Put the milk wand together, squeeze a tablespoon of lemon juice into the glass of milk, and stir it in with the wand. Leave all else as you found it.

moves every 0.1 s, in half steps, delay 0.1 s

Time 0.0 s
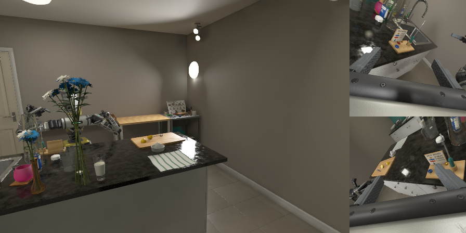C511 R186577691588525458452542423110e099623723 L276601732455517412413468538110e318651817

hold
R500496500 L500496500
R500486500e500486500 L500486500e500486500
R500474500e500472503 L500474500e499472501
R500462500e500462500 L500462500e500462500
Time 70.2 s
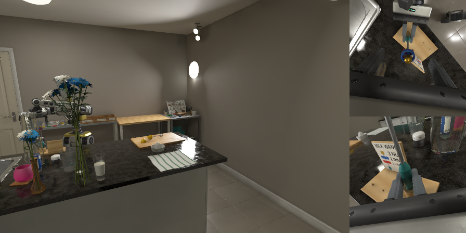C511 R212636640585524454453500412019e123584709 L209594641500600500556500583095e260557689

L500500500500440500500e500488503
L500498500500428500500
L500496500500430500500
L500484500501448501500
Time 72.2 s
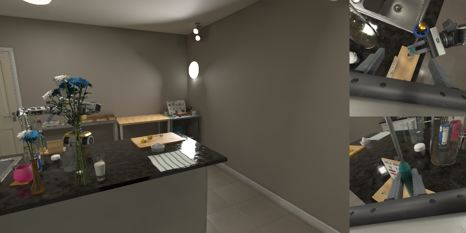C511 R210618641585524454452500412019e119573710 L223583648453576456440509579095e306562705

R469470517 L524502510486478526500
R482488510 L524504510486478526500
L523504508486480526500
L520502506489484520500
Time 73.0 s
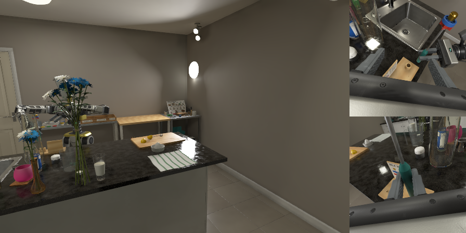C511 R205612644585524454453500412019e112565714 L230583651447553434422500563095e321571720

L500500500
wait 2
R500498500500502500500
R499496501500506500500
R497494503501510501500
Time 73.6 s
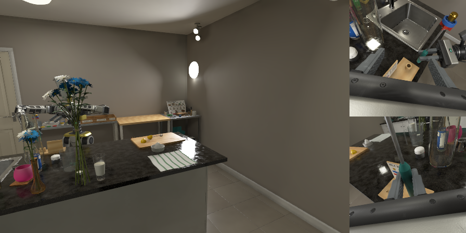C511 R205612644585525454452500412019e112566714 L230583651447553434422500562095e321571720

R494494503501510501500
R490494504501510501500
R489494506501510501500
R486492506501508501500
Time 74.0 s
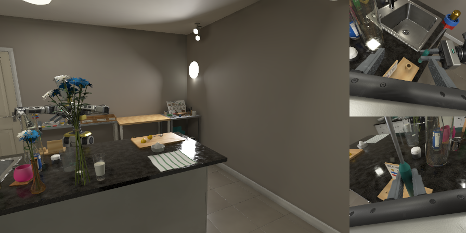C511 R204611645581526448446500416019e107572717 L230583651447553434422500563095e321571720

R484492507500506503500e479550518
R483492509500506503500e476558524
R472492514501506501500e472556531
R448484530503508503500e458530545
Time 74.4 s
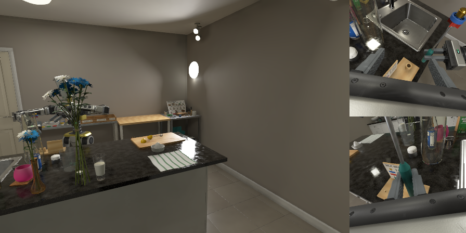C511 R200610646577528443441500419019e101583722 L230583651447553434422500563095e321571720

R431478547504504504500e448522561
R432476554504498504500e451526567
R444482554504492504500e459530564
R454486553503490503500e471532558
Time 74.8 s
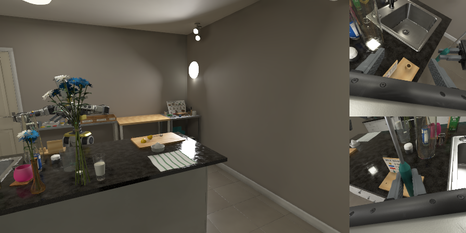C511 R187606655575532442439500421019e091590734 L230583651447553434422500563095e321571720

R459486553503488503500e476526552
R463486554503488503500e479520550
R469488551501488501500e483518545
R475490545501486501500e487514538
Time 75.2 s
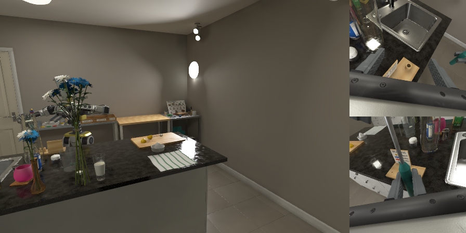C511 R177602667578535449445500416019e085596746 L230583651447553434422500563095e321571720

R479492541501488501500e490508533
R485494535501490501500e493506527
R489496526501492501500e494506520
R494496514
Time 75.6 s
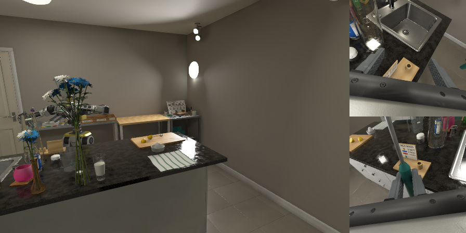C511 R172601676582537456453500412019e082598754 L230583651447553434422500563095e321571720

R497498506500498500500
hold
hold
hold
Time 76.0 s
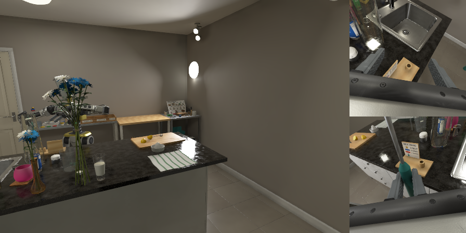C511 R171600678583537458455500411019e082598755 L230583651447553434422500563095e321571720

B499500503
B497500509
B495500518
B493500526
R503500500 B490500534
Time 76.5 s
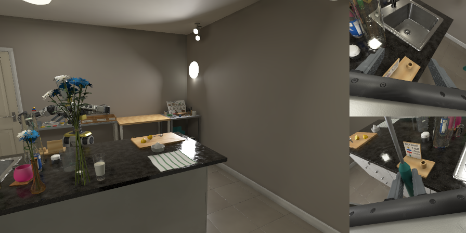C511 R174600678584537460457500410019e083598753 L234583653449553432420500560095e323571725

L501500501 B488499541
B486499549
L501500501 B485499555
B483499561
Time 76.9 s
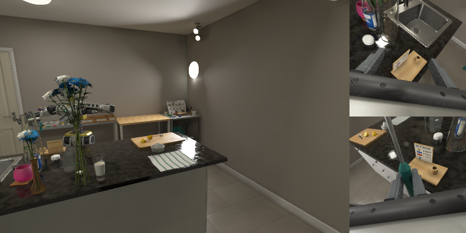C511 R188600680588537471469500405019e088598743 L250583663458553426413500550095e330571745

B481499566
R501498501 B480499571
L501498501 B479499574
B478498577
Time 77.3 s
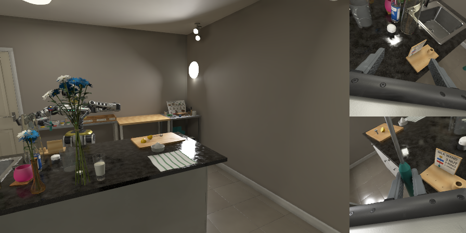C511 R209600686592537489488500401019e099598728 L274583682473553419405500532095e335571779

B477498579
B477498581
B477499581
B477499581
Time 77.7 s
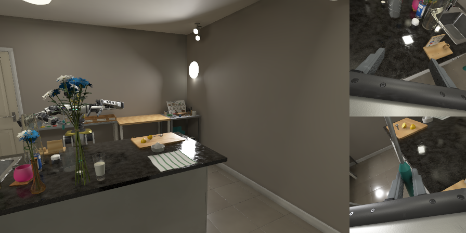C511 R233600700592537512513500401019e115598714 L297583712493553415400500508095e332571820

B478498579
B478498577
B479498574
B480499570
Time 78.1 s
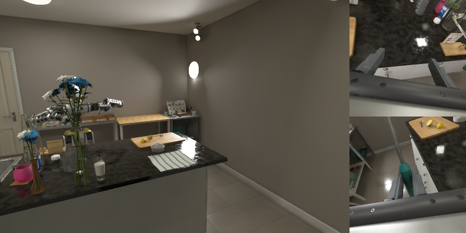C511 R252600719586537534536500407019e135598704 L311583746514553416401500483095e320571860

B482499565
B483499560
R499500499 B485499554
L499500499 B487499548
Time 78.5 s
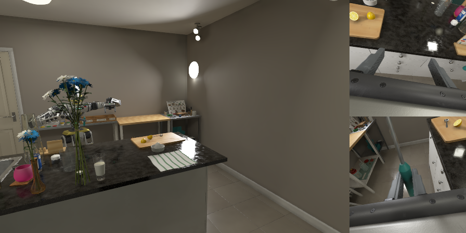C511 R265600738578537551555500416019e153598699 L317583776531553421407500464095e302571890

B489500540
L500502497 B490500533
R499500499 B493500525
B495500516
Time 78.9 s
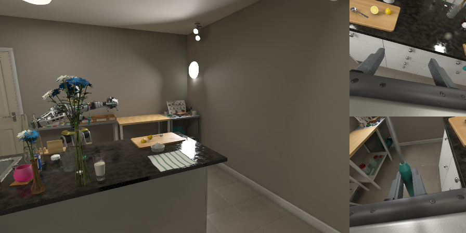C511 R270600751571537560565500424019e164598698 L317583796541553426412500452095e288571906

R500500497 L501500496 B498500508
L500500497 B501500504
B506500506
B512500512
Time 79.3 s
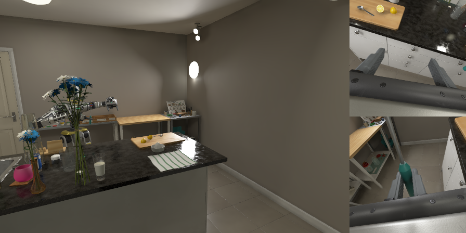C511 R271600754568537563567500426019e167598698 L317583800543553427414500449095e284571910

B519500519
B525501526
B531501532
L501500501 B536501538
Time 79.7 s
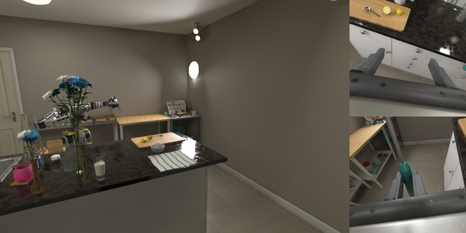C511 R284600756564537567572500431019e188598692 L327583805548553430418500443095e287571912

L501500501 B541501543
B546502548
R501500501 B550503553
B555503558
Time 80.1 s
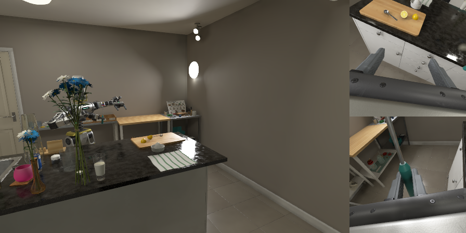C511 R309600762554537575581500442019e225598685 L345583816557553438426500432095e291571918

L501502501 B559503562
B562504565
R501500501 L501502501 B564504568
B567505570
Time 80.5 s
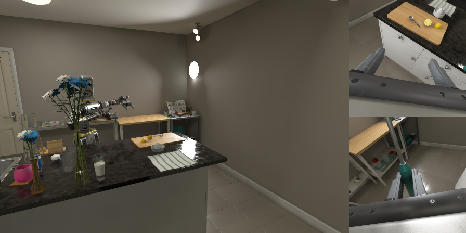C511 R339600773541537583590500456019e263598683 L365583833567553448439500421095e294571923

B569505572
B571505574
B572505576
B572505576
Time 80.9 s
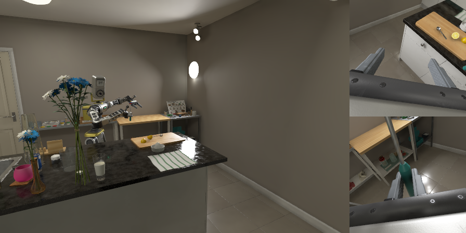C511 R374600797521537590597500477019e320598692 L386583861577553464458500409095e297571933

B572505575
B571505575
B570505574
B568504572
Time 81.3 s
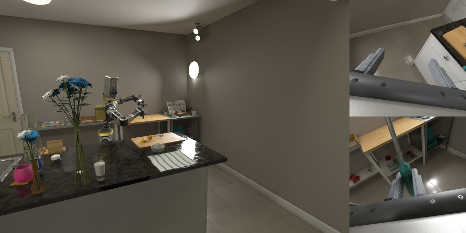C511 R405600829500537593600500500019e377598714 L402583894583553483480500402095e298571943

B566504569
B563504567
B560504563
B557503559
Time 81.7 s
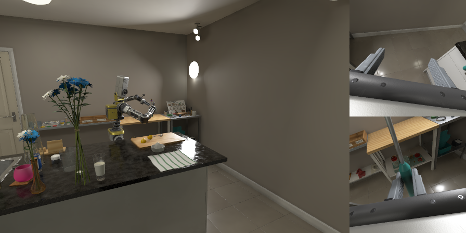C511 R426600864480537591598500522019e423598746 L409583927585553501501500400095e297571953

B553503555
B548502551
B544502546
L499498499 B539501541
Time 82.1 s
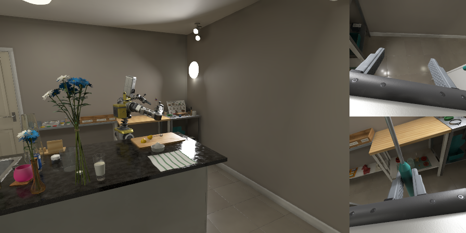C511 R437600895464537586592500538019e454598778 L409583954583553516518500402095e295571960

R501500499 B533501535
B527501529
B522501523
B516500517
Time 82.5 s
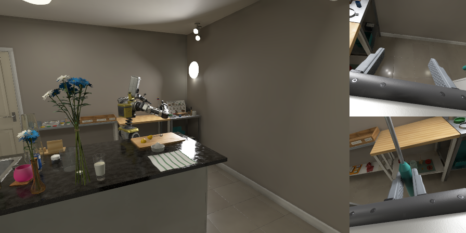C511 R441600917454537581587500549019e473598805 L407583972581553526530500405095e292571965

R500498497 L501500499 B509500510
B503500504
L500498497
hold
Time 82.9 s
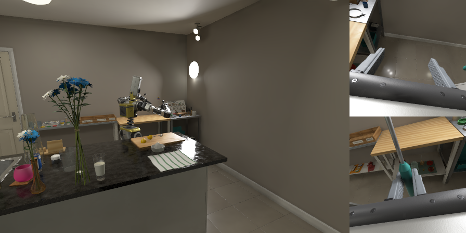C511 R442600922452537580586500551019e476598809 L406583976580553528533500405095e292571966

hold
hold
R500500500
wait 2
B501500499
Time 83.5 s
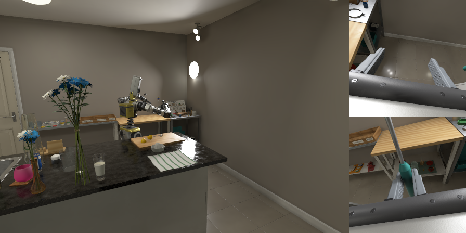C511 R442600922452537580586500551019e476598809 L406583976580553528533500405095e292571966

B503500497
B507500494
B511500490
B516500487
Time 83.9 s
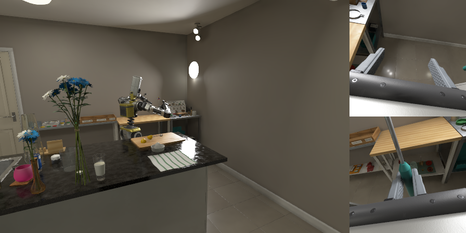C511 R445600922454537581587500550019e477598809 L410583977581553526531500405095e296571969

B519500483
B523499480
B526499477
R501500499 L503500500 B530499474
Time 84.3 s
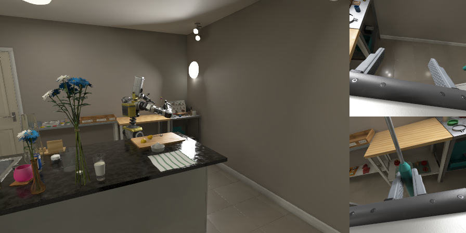C511 R456600924459537583590500544019e481598809 L424583981582553522525500403095e310571980

B533499471
B537499468
B540499465
B543499462
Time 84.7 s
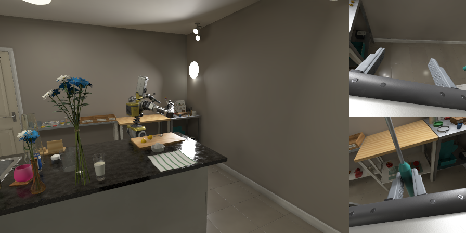C511 R471600925466537586593500537019e485598808 L444583985584553515517500401095e327571991

B546498459
L501500499 B550498457
B553498454
B555498452
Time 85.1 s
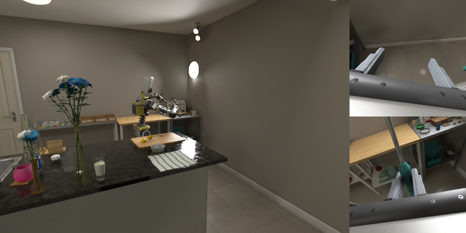C511 R494600925477537590597500524019e493598807 L475583987585553504504500400095e359571999

B557497450
R501500499 B559497448
B562497445
B564497443
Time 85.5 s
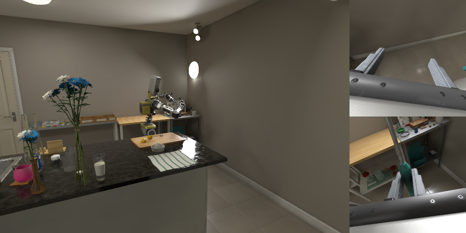C511 R522600920492537592600500509019e503598804 L514583985584553490488500401095e401571999

B566496442
B568496441
B569496440
B570496438
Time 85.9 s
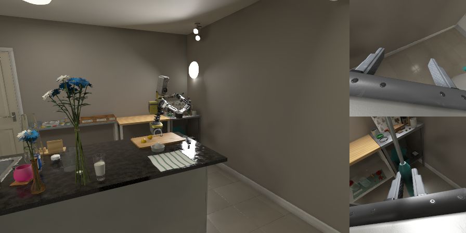C511 R553600910509537592600500491019e513598799 L556583975581553475471500404095e452571999

B572496437
B573496436
B573496436
B574495435
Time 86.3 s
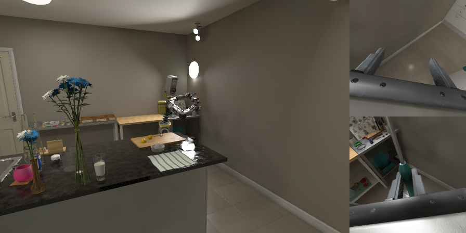C511 R588600890529537588595500469019e525598790 L605583953574553458450500413095e523571999

B575495434
B575496434
B574496435
B574495435
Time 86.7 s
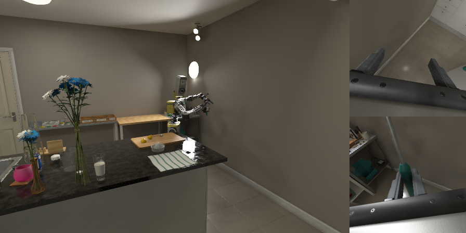C511 R612600868544537582588500453019e531598782 L640583927565553446436500423095e566571999

B574495435
L500500497 B573496436
B572496436
B572496437
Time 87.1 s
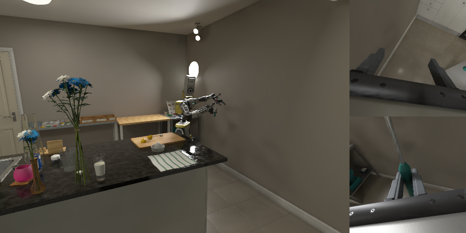C511 R636600836561537570575500434019e539598768 L677583887551553432420500440095e632571992

B571496438
B569496440
B567496441
B565497442
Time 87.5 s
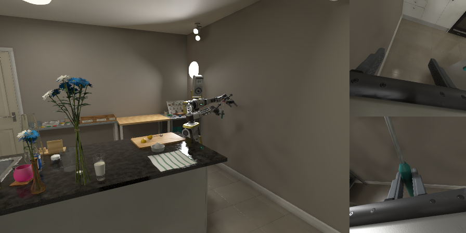C511 R650600805573537557562500421019e542598756 L700583847538553424410500455095e675571959

B564497444
B562497446
B559497448
B557497450
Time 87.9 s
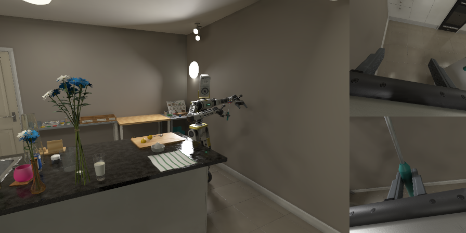C511 R658600775582537544548500412019e543598746 L714583808524553419404500471095e709571923

B554498452
B552498455
B549498457
B546498460
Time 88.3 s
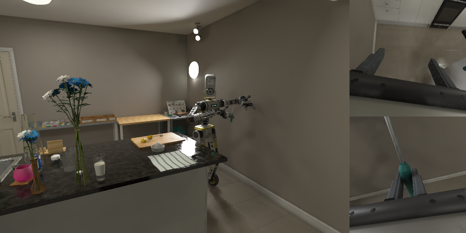C511 R661600749587537532535500406019e543598737 L721583775513553416401500485095e731571888

B543499463
B539499465
B536499468
B533499471
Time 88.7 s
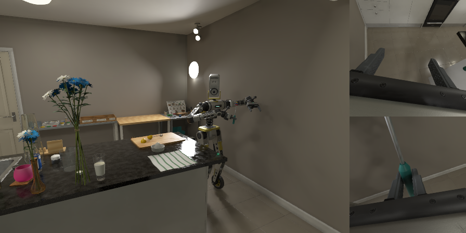C511 R660600730590537523524500403019e542598730 L722583748504553415400500496095e746571860

B529499474
L501500501 B525499478
R500498503 B522500481
B519500484
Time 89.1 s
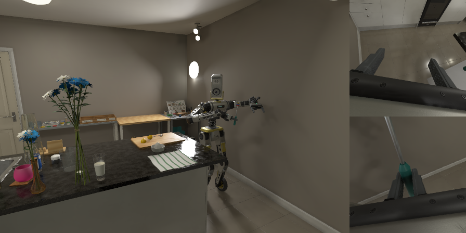C511 R658600717591537516517500402019e541598725 L722583731498553415400500503095e753571841

L501500501 B515500487
L500500503 B511500491
B506500494
B503500497
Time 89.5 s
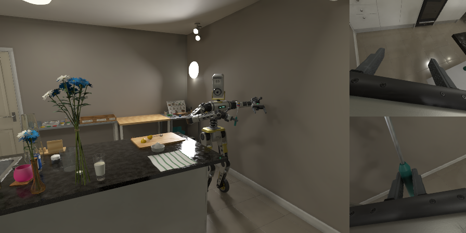C511 R658600711592537513514500401019e540598723 L722583724495553415400500506095e756571833

B503500499
B508500500
B516500501
B523500501
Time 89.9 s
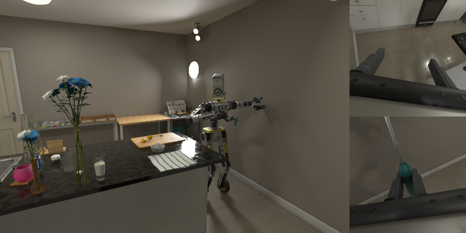C511 R658600710592537513514500401019e541598722 L722583722495553415400500506095e757571831

R503502497 B530500500
B536500500
B542500501
B547500501
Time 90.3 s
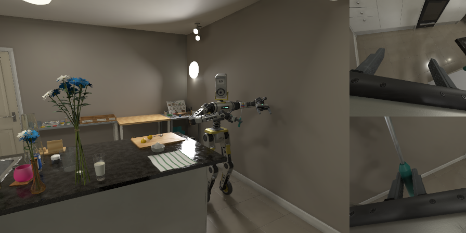C511 R666600695592537513514500401019e549598706 L730583707495553415400500506095e764571816

B552500500
B557500500
B561500501
B564500501
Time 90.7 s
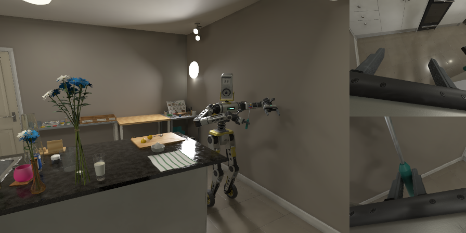C511 R677600672592537513515500401019e560598684 L741583685495553415400500506095e775571794

B567500501
B569500501
B570500501
B571500501
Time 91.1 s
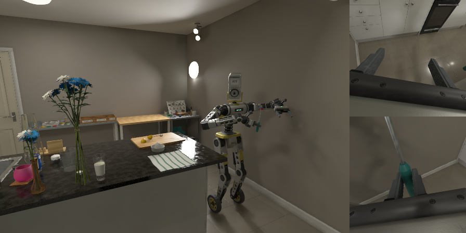C511 R691600645592537514515500401019e574598656 L755583658495553415400500506095e789571767

B571500501
B570500501
B569500501
B566500501
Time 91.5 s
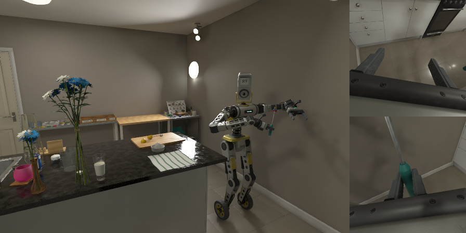C511 R706600617592537514515500401019e588598628 L769583630496553415400500505095e803571739

B563500501
B560500501
B556500501
B552500500
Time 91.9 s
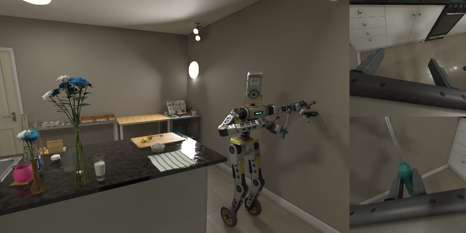C511 R717600596592537514515500401019e597598609 L780583609496553415400500505095e812571721

B546500500
B540500501
B535500501
B529500500
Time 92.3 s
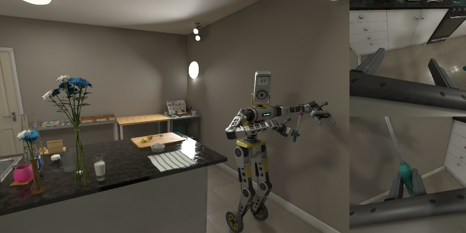C511 R726600578592537515516500401019e607598591 L789583592496553415400500505095e821571703

B521500500
B514500500
B508500500
hold
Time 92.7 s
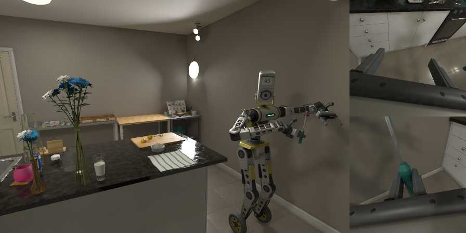C511 R730600571592537515516500401019e612598582 L793583584496553415400500505095e826571694

hold
hold
hold
hold
